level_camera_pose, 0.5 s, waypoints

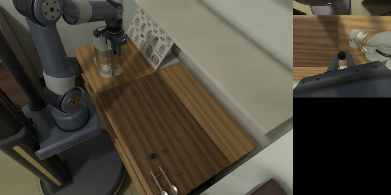R -106 673 775, 1 100 1, -73 0 68, 24. Base. Camera 907, 5 80 59, 100 -7 0
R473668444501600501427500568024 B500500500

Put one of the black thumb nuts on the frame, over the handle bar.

R461666461499600501422499563000
